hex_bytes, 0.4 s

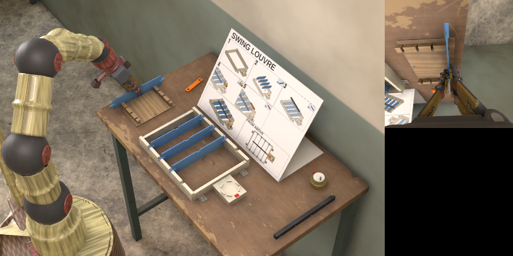R -254 1507 1556, 34 90 27, -59 -2 81, 2. Base. Camera 1551, -3 74 67, 100 4 0

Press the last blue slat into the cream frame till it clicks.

7847E0705800800800FF0800800800
